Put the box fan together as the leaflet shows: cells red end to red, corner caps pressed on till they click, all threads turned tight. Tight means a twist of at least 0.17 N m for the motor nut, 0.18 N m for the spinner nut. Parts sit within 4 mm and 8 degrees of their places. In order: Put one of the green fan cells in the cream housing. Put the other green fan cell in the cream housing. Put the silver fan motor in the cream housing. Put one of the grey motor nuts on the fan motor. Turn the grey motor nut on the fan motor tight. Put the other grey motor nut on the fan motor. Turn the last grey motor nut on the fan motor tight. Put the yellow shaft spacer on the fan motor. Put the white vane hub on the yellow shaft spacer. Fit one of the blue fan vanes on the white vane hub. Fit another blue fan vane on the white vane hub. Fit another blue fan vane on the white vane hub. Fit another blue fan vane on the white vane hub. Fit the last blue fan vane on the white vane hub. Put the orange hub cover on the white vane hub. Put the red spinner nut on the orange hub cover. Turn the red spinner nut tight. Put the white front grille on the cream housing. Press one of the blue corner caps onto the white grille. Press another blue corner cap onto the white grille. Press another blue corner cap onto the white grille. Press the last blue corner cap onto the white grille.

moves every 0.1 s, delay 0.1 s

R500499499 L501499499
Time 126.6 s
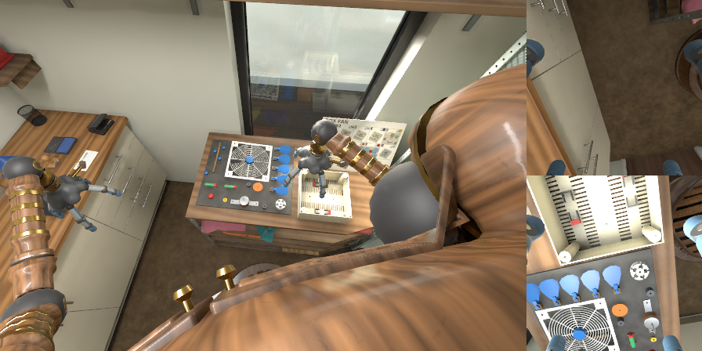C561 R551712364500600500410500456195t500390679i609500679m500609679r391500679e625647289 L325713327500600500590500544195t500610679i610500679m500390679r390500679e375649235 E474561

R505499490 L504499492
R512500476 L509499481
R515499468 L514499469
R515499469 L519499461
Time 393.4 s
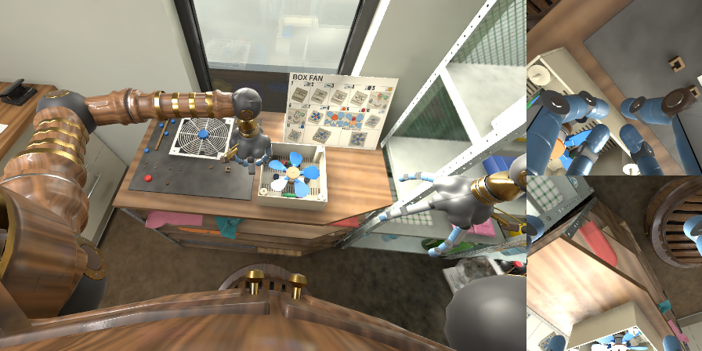C560 R615653305486598510402488483195t500390679i609500679m500609679r391500679e651628207 L488674359501600501401501486026t500524677i522500675m500478676r478500675e385596338 E506560

L434507500499462501500e451511453
L433508500500462501500e456511450
L433508499500463501500e460509448
L434507499500463500500e465508447
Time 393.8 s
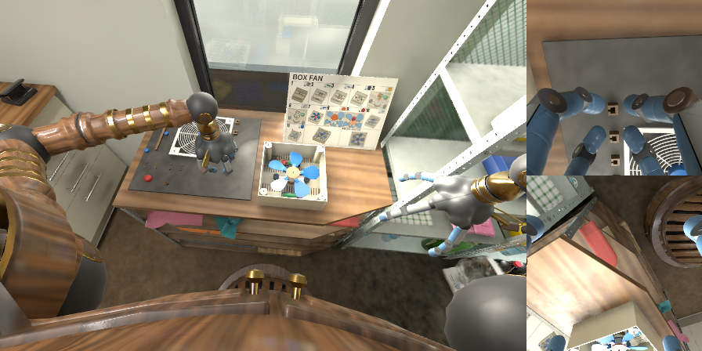C560 R615653305486598510402488483195t500390679i609500679m500609679r391500679e651628207 L458677359500600501426501433037t500528679i529500679m500472679r472500679e363601316 E506560

L434507500500463500500e471507448
L434507499499463501500
L435507499499463501500
L435508500500462501500
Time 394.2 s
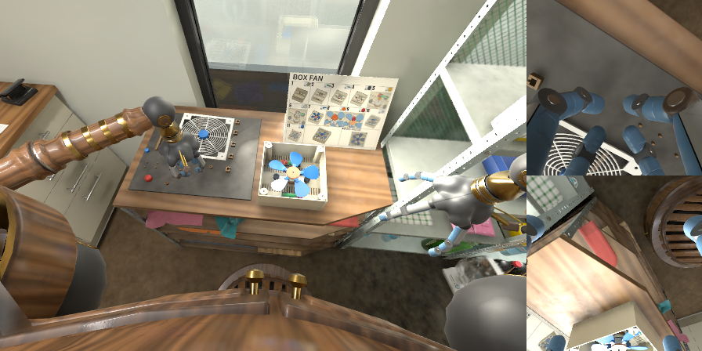C560 R615653305486598510402488483195t500390679i609500679m500609679r391500679e652628208 L429680359501600500475500403037t500528679i529500679m500472679r472500679e349605291 E506560

L435507499500462501500e488507456
L435507499500463501500e491505460
L440506500500467501500e495506467
L449506499500471501500e498507474
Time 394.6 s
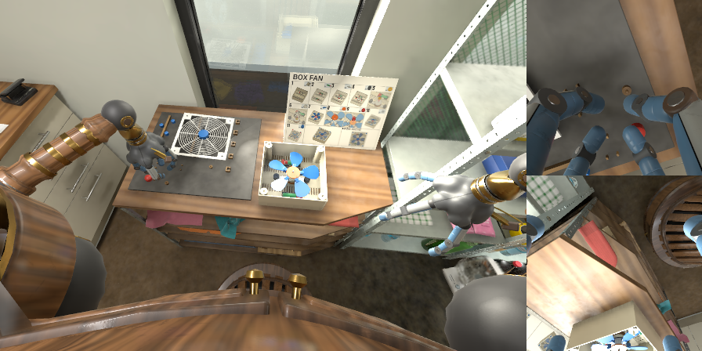C560 R615653305486599510402488483195t500390679i609500679m500609679r391500679e652628208 L400684359501600500534500406037t500528679i529500679m500472679r472500679e344609270 E506560

L465509499501479501500e501508483
L480512500501488501500e502507491
L492508500500495501500
L498502499
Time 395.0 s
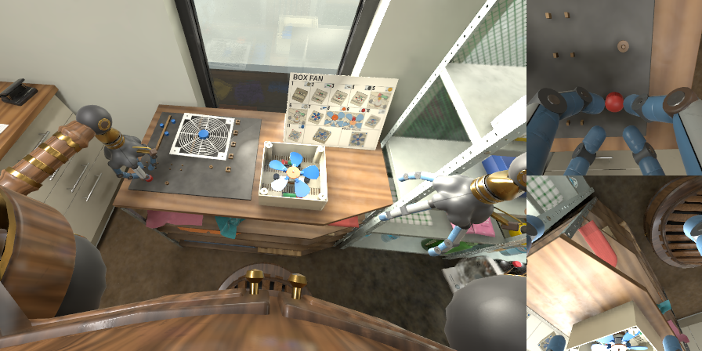C560 R615653306486599510402488483195t500390679i609500679m500609679r391500679e652628208 L383688359501600500563500422037t500528679i529500679m500472679r472500679e344612262 E506560

hold
hold
hold
hold
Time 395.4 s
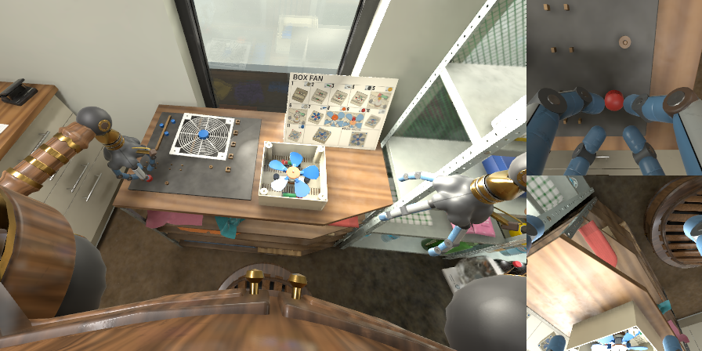C560 R615653305486599510402488483195t500390679i609500679m500609679r391500679e652628208 L382689358500600500564500423037t500528679i529500679m500472679r472500679e344613262 E506560

L501499499
L502499499
hold
hold
hold
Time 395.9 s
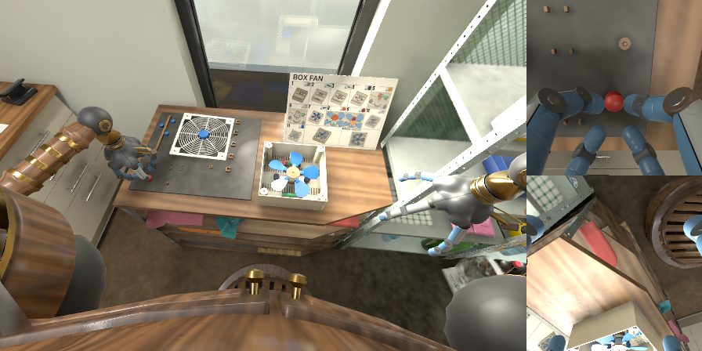C560 R615653305486599510402488483195t500390679i609500679m500609679r391500679e652628208 L383689358500600500564500423037t500528679i529500679m500472679r472500679e344613262 E506560

L500509499
L500519499
L500520499
L500517499
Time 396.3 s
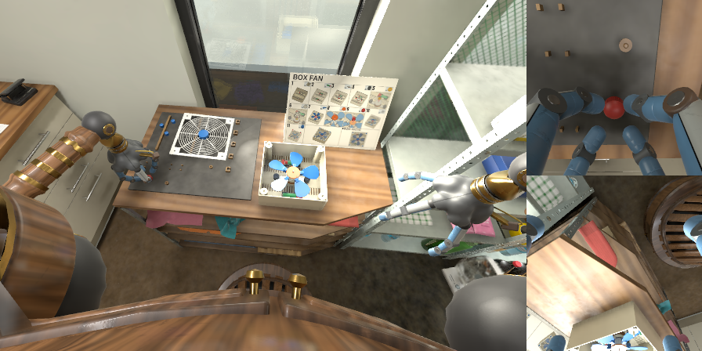C560 R615653305486599510402488483195t500390679i609500679m500609679r391500679e652628208 L383695358500600500564500423037t500528679i529500679m500472679r472500679e345615261 E506560

L500512499
L500508499
L500504499
hold
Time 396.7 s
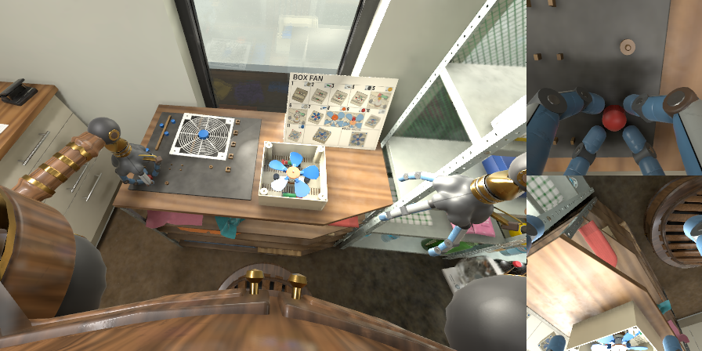C560 R615653305486599510402488483195t500390679i609500679m500609679r391500679e652628208 L383700358500600500564500423037t500528679i529500679m500472679r472500679e347618261 E506560

Lt500501500
hold
Lt500498500i498500500m500502500r502500500
Lt500492500i492500500m500508500r508500500
Lt500496500i497500500m500503500r503500500
Lt500492496i488500494m500512494r512500494
Lt500485491i477500487m500523487r523500487
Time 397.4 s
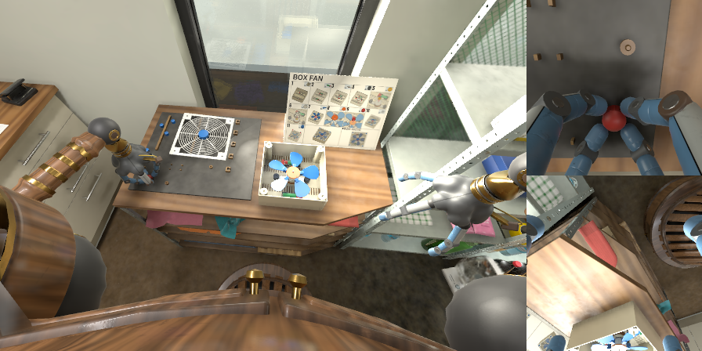C560 R615653306486599510402488483195t500390679i609500679m500609679r391500679e652628208 L382700358500600500564500423027t500523679i524500679m500476679r476500679e347618261 E506560

Lt500480489i472500483m500529483r529500483
Lt500482490i474500485m500526485r526500485
hold
hold
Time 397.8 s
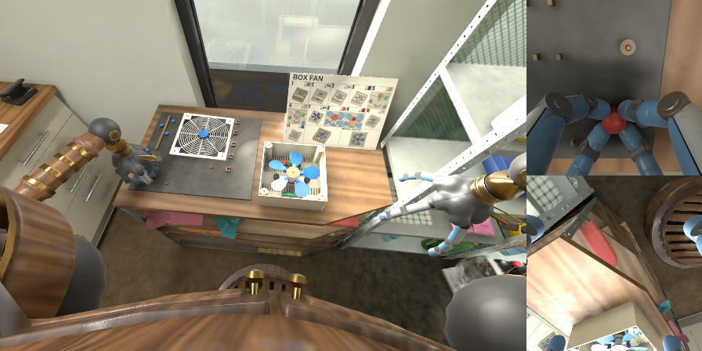C560 R615653305486599510402488483195t500390679i609500679m500609679r391500679e652628208 L382700358500600500564500423020t500520677i520500676m500480677r480501677e347618261 E506560

L500491499r526499484
L502481499e495491502
L509474499e495489505
L520471500e498493510
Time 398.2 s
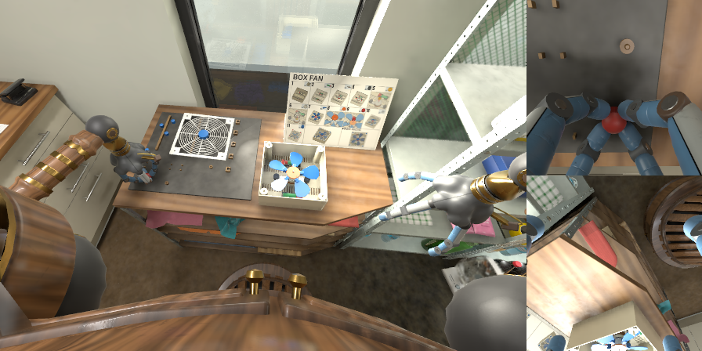C560 R615653305486599510402488483195t500390679i609500679m500609679r391500679e652628208 L383696358500600500564500423020t500520677i520500676m499480677r480501677e346616261 E506560

L539478500500499500500e503501518
L556488499500498500500e509508526
L563492499500497500500e514513531
L564492499e517514534
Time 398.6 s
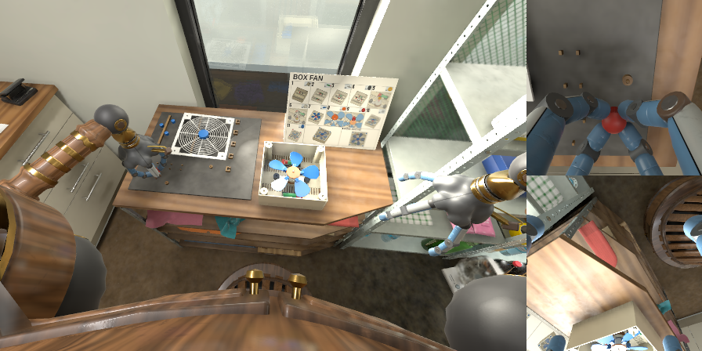C560 R615653306486599510402488483195t500390679i609500679m500609679r391500679e652628208 L399687359500600500565500424020t500520677i520500676m499480677r480501677e347616268 E506560

L563492499500498500500e520514537
L563492499500498500500e523514539
L563493499500498499500e526513541
L563493499500498499500e522497548
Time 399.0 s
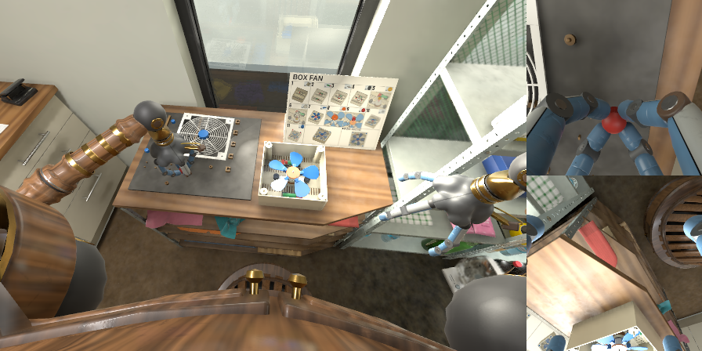C560 R615653305486599510402488483195t500390679i609500679m500609679r391500679e652628208 L427683359499600501568501427020t500520677i520500676m499480677r480501677e355622284 E506560

L562492499500498499500e525493550
L562491499500498499500e529491551
L563492499500498499500e533490552
L562492499500498499500e539497547
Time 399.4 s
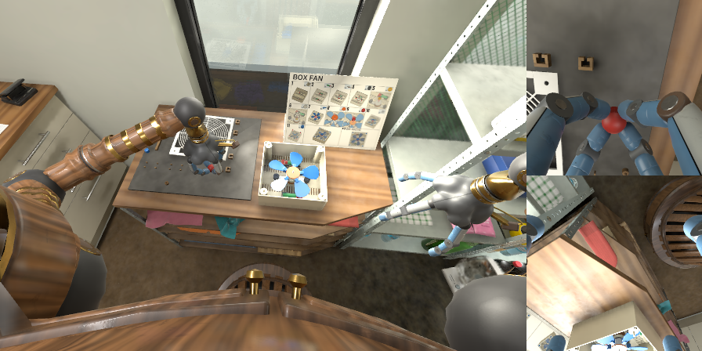C560 R615653305486599510402488483195t500390679i609500679m500609679r391500679e651628208 L456680359500600500570500429020t500520677i520500676m499480677r480501677e367620306 E506560

L562492499500498499500e543497544
L562492499500498499500e545487546
L561492499501498499500e548489541
L562491499501498499500e554497534
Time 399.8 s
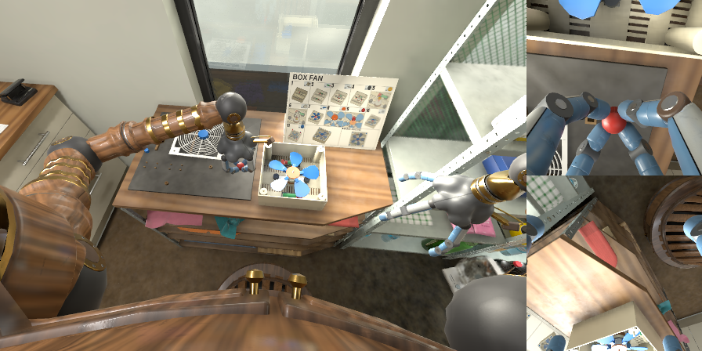C560 R615653305486599510402488483195t500390679i609500679m500609679r391500679e651628208 L484677359499600499573500432020t500520677i520500676m499480677r480501677e386616328 E506560

L562492499500498499500e556500528
L561492499500498499500e557499524
L559492499501498499500e556498520
L555493499501498499500e552497516
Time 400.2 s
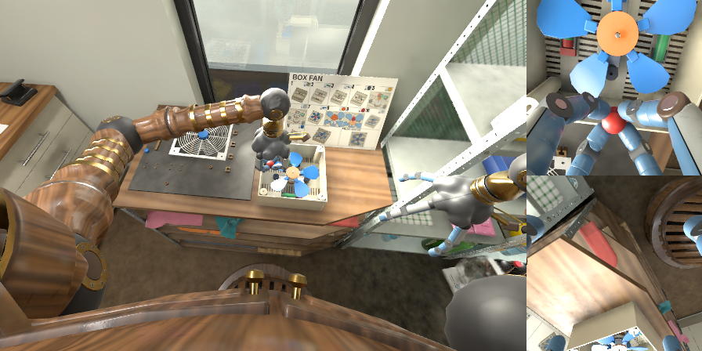C560 R615653305486599510402488483195t500390679i609500679m500609679r391500679e651628207 L512673359499600499575500434020t500520677i520500676m499480677r480501677e411615342 E506560

L540500500e538499509
L523506500e522502503
L509505500e508502500
hold
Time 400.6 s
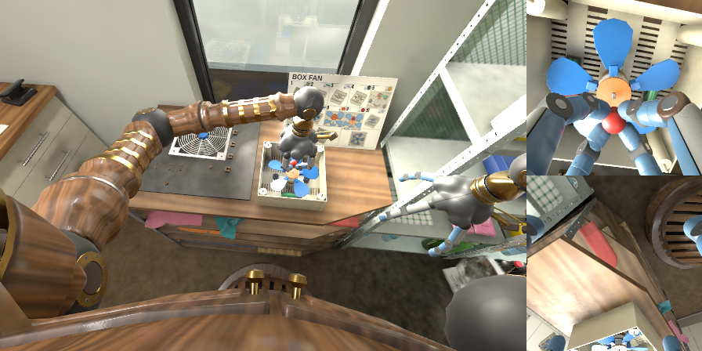C560 R614653305486599510402488483195t500390679i609500679m500609679r391500679e650628207 L531673359499600499576501436020t500520677i520500676m499480677r480501677e428614347 E506560

L498500500
hold
hold
hold
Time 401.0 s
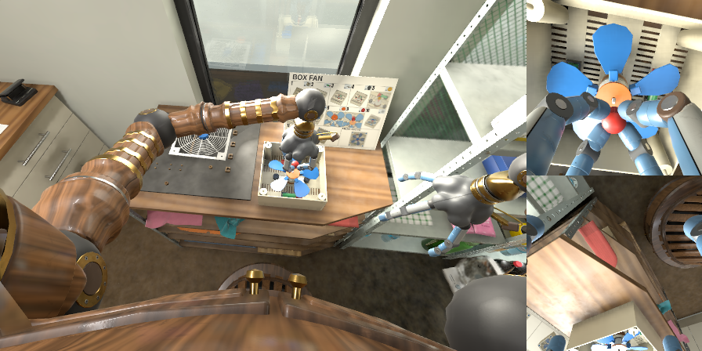C560 R614653305486599510402488483195t500390679i609500679m500609679r391500679e651628207 L532674359500600500576500435020t500520677i520500676m499480677r480501677e429615347 E506560

L498499500
L497499500
Lm501526484
hold
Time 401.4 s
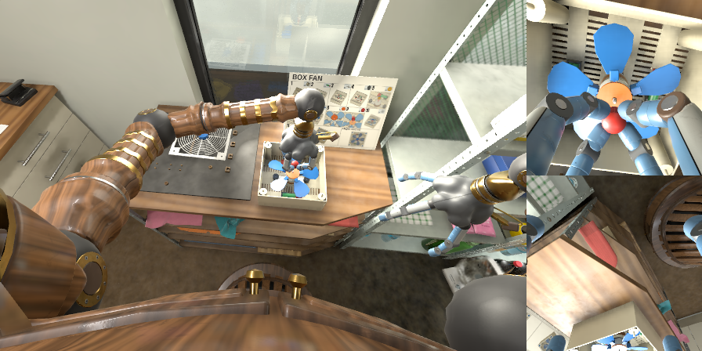C560 R614653305486598510402488483195t500390679i609500679m500609679r391500679e651628207 L531674360500600500576500435020t500520677i520500676m499480677r480501677e428615347 E506560

hold
L499511498
L499521498
L498520498
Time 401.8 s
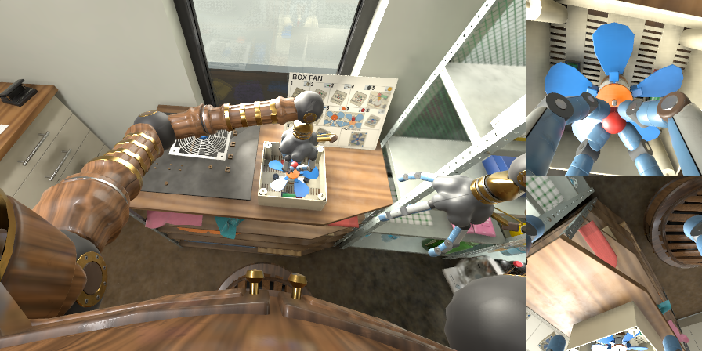C560 R614653305486598510402488483195t500390679i609500679m500609679r391500679e651628207 L531678359500600500576500435020t500520677i520500676m500480677r480500677e428616346 E506560

L498514499
L499509499e500502499
L499506499e501499501
L499506499
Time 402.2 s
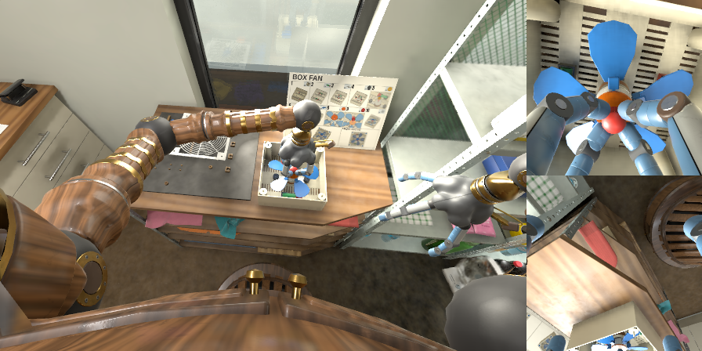C560 R614653305486598510402488483195t500390679i609500679m500609679r391500679e651628207 L531684359500600500576500435020t500520677i520500676m500480677r480500677e428619345 E506560

L499505499
L499503499
hold
hold
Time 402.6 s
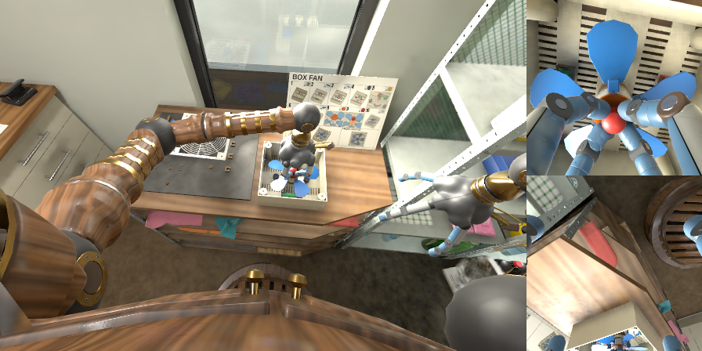C560 R614653305486598510402488483195t500390679i609500679m500609679r391500679e651628208 L531685359500600500576500435020t500519677i520500676m500480677r481500677e428619345 E506560

L499501499500522500500
L499501499500543500500e501480511
L499501499500549500500
L499501499500549500500e500479510
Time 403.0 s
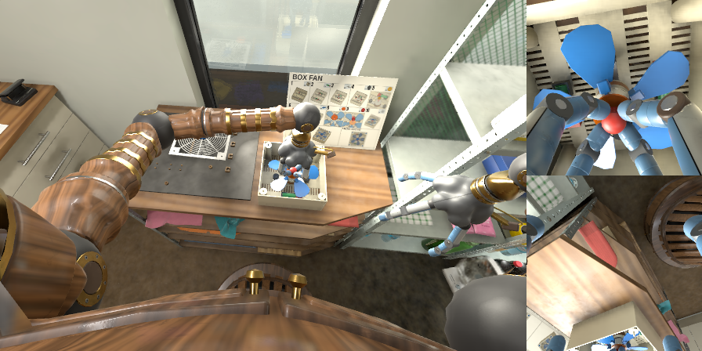C560 R614653305486598510402488483195t500390679i609500679m500609679r391500679e651628208 L531685359500600500544500410020t500519677i520500676m499480677r480501677e428615347 E506560

L499501499500549500500
L499501499500548500500e502480509
L499501499500548500500
L499501499500549500500e503481508
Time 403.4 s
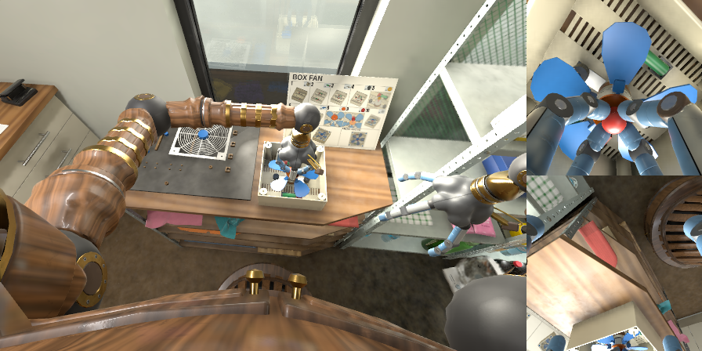C560 R614653305486598510402488483195t500390679i609500679m500609679r391500679e651628208 L531685359500600501471501404020t500519677i520500676m499480677r480501677e428606351 E506560

L499501499500548500500
L499501499500548500500i475501485m502526484r526498484e502483506
L499501499500549500500
L499501499500548500500e506482506
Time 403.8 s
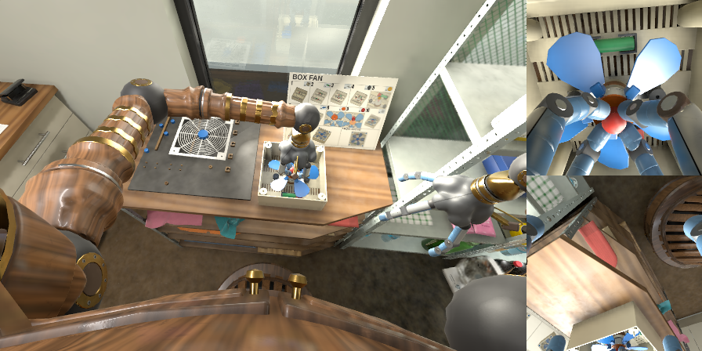C560 R614653305486599510402488483195t500390679i609500679m500609679r391500679e651628208 L531685359500600501413501450020t500520677i520500676m500480677r480501677e428598354 E506560

L499501499500548500500
L499501499500549500500
L499501499500548500500e506486504
L499501499500548500500
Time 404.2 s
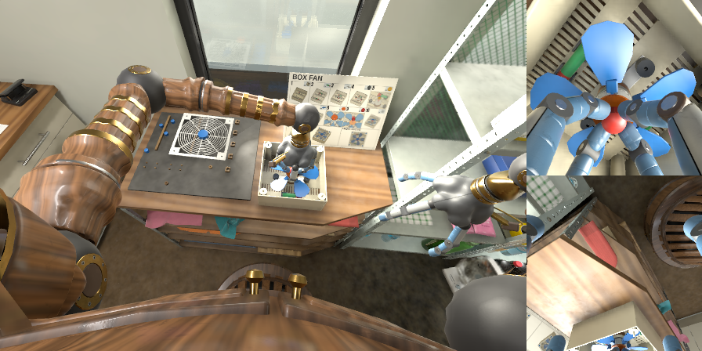C560 R614653305486598510402488483195t500390679i609500679m500609679r391500679e651628208 L531685359500600501403500522020t500519677i520500676m500480677r480500677e429591356 E506560

L499501499500548500500
L499501499500548500500e506488503
L499502499500547500500
L499502499500546500500e508488503
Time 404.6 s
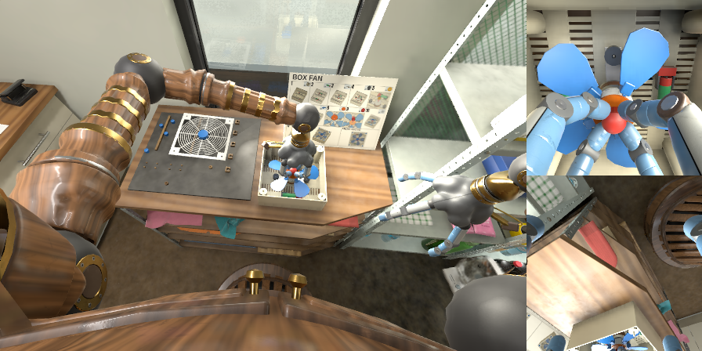C560 R614653305486598510402488483195t500390679i609500679m500609679r391500679e651628207 L531686359500600500443500582020t500519677i520500676m500480677r481500677e431584358 E506560

L499501499500546500500
L499501499500546500500
L499502499500546500500e505493501
L499502499500546500500
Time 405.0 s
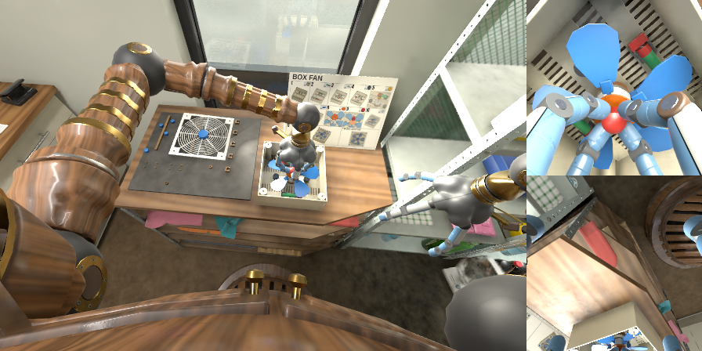C560 R614653305486599510402488483195t500390679i609500679m500609679r391500679e651628208 L531685359500600500510500599020t500519677i520500676m500480677r481500677e433579359 E506560

L499502499500546500500e507490502
L499501499500546500500
L499501499500539500500
L499502499500521500500
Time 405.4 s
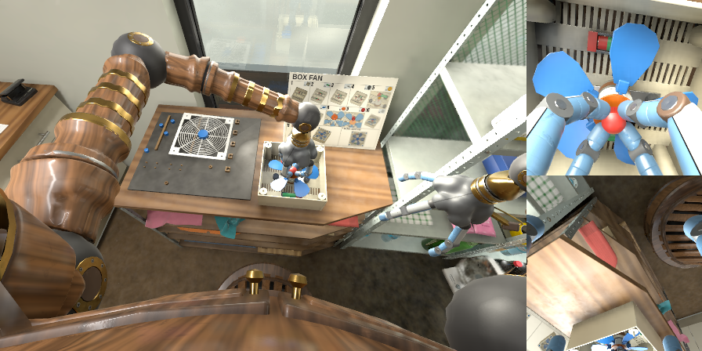C560 R614653305486598510402488483195t500390679i609500679m500609679r391500679e651628208 L531685360500600500572500570020t500519677i520500676m500480677r481500677e435574360 E506560

hold
hold
L499499499t500486492i479501488m501522487r522498487
L499497499t500494497i491500495m500510495r510499495
L499496499t500501500i500499500m500501500r500500501
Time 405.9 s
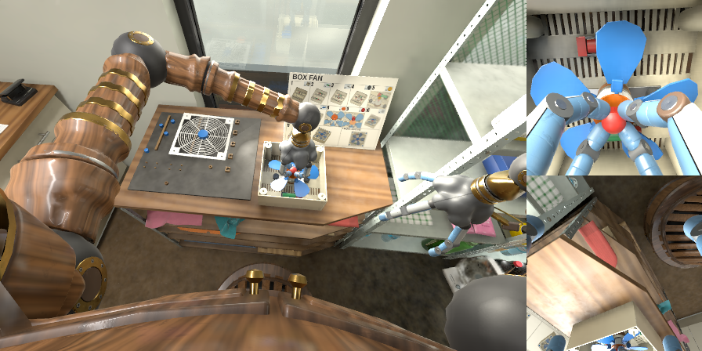C560 R614653305486599510402488483195t500390679i609500679m500609679r391500679e651628208 L531685359500600500579500561020t500519677i520500677m500480677r481500677e435574360 E506560

L499496499500497500500i501500500m500499500r499500500
L499497499500480500500t500501499i501500499m500499499r499500499e500500500
L499498499501462499500t500501499i501500499m500499499r499500499
L499498499501455500500t500503499i502500499m500498499r498500499e497508499
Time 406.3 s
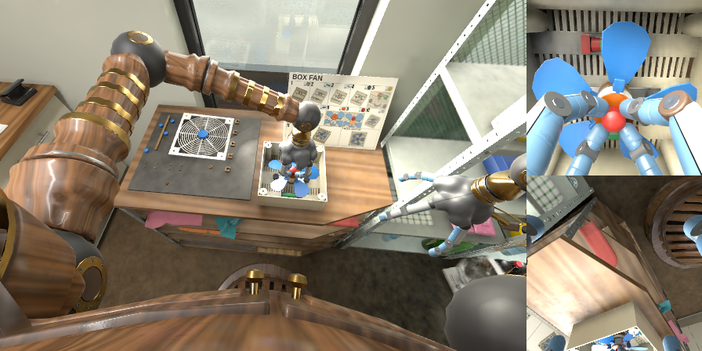C560 R614653305486599510402488483195t500390679i609500679m500609679r391500679e651628207 L531685359500600500570500571025t500522677i523500677m500477678r478500678e435574359 E506560

L499499499500454500500m500498499r498500499
L499500499500454500500e499509499
L499500499500454500500t500502501i502500501m500497501r497500501
L499499499500454500500t500503502i503500502m500497502r496500502
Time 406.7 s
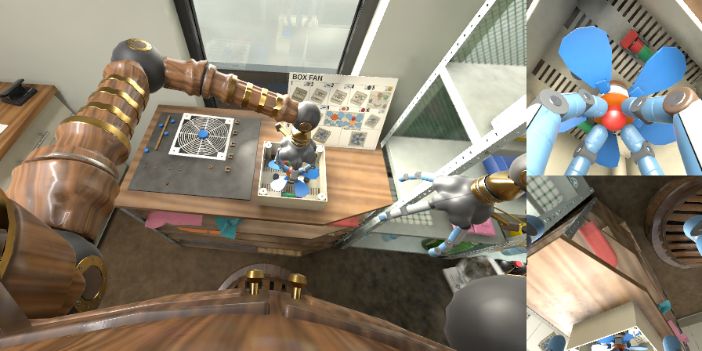C560 R614653305486598510402488483195t500390679i609500679m500609679r391500679e651628207 L531684359500600500506500600030t500525676i525500676m500475676r476500676e433578359 E506560

L499499499500453500500t500503502i504500502m500497502r496500502e497511498
L498500499500453500500m500498501
L499500499500454500500t500502501e498510498
L499499499500454500500
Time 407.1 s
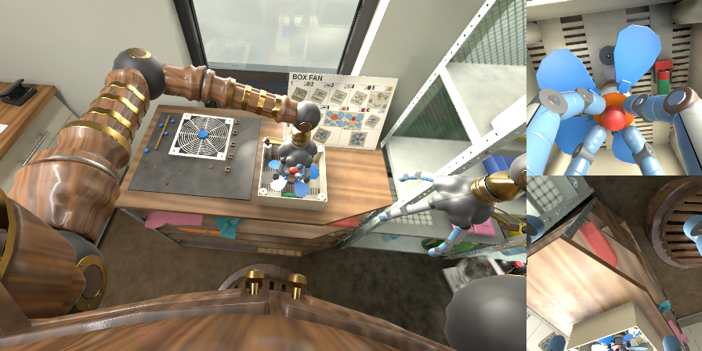C560 R614653305486598510402488483195t500390679i609500679m500609679r391500679e651628207 L531684359500600500438500578036t500528678i528500678m500472678r472500678e431583358 E506560

L499499499501454500500m500499500
L499500499501454500500e498513497
L499500499500454500500
L499500499500454500500e497515496
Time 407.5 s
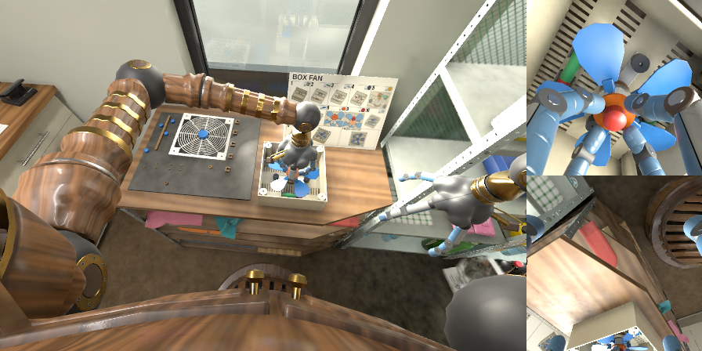C560 R614653305486598510402488483195t500390679i609500679m500609679r391500679e651628207 L531684359500600500402500518039t500529679i529500678m500471678r472500678e430588357 E506560

L499499499500454500500e497514496
L499499499500454500500
L499500499500454500500e500514496
L499500499501453500500
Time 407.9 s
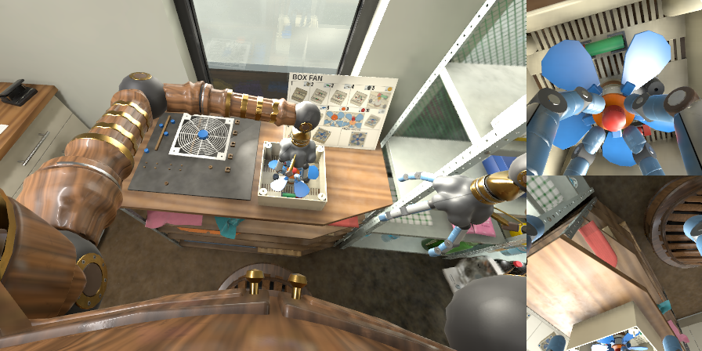C560 R614653305486598510402488483195t500390679i609500679m500609679r391500679e651628207 L531684359500600500414500448039t500529679i529500678m500471678r472500678e428595355 E506560

L499499500501452500500
L499499499500452499500e498519493
L499500499500452499500
L499500499500451500500e501518493
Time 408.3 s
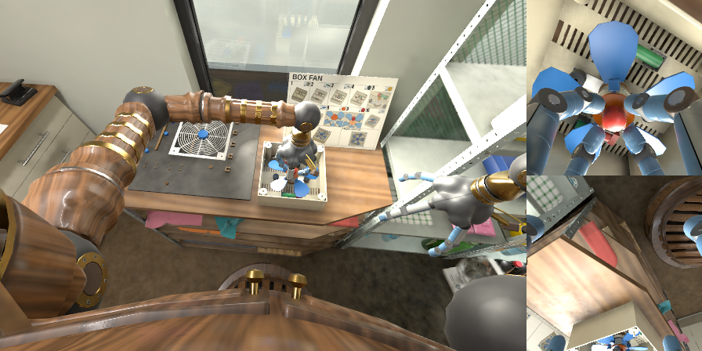C560 R614653305486598510402488483195t500390679i609500679m500609679r391500679e651628207 L531684359500600500472500404039t500529679i529500678m500471678r472500678e427603352 E506560

L499500499500451500500
L499500499501452500500e502519492
L499500499501456500500
L499500499500473500500
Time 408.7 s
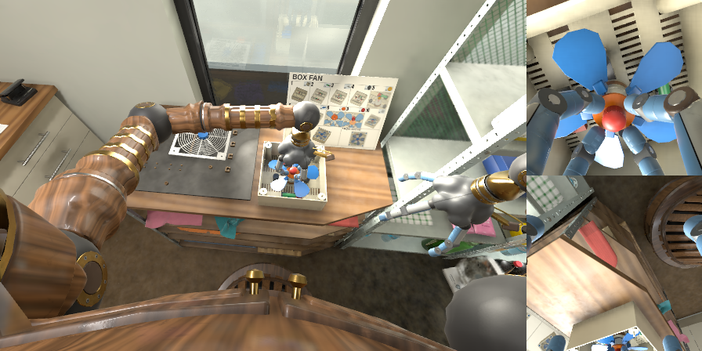C560 R614653305486598510402488483195t500390679i609500679m500609679r391500679e651628207 L531684359500600500546500411039t500529679i529500678m500471678r472500678e427612348 E506560

L499500499500491500500
hold
hold
hold
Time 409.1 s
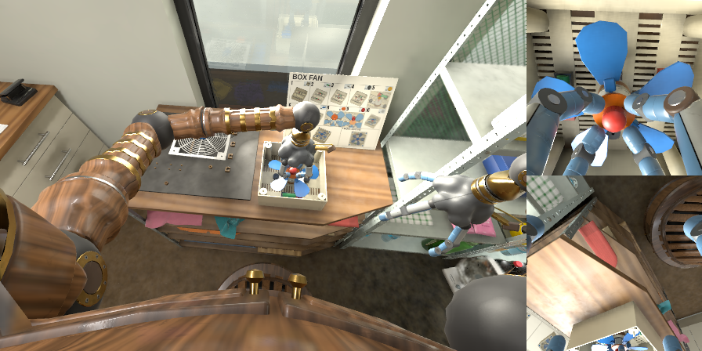C560 R614653305486599510402488483195t500390679i609500679m500609679r391500679e651628208 L531685359500600500567500425039t500529679i529500678m500471678r472500678e427615347 E506560

hold
L499499499t500495500i496500500m500505500r504500500
Lm500509500
Lt500495500i495500500m500504500r504500500
Lt500495500i495500500m500505500r505500500
Lt500495500i495500500
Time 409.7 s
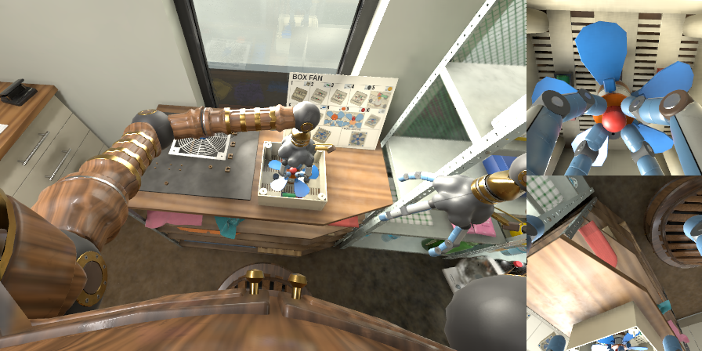C560 R614653305486598510402488483195t500390679i609500679m500609679r391500679e651628208 L531684359500600500566500425028t500524679i525500679m500477679r475500679e427615347 E506560

Lt500498499i498500499m500502499r502500499
Lt500494497i492500496m500509496r508500496
Lt500491494i487500492m500514492r513500492
Lt500491495r512500493
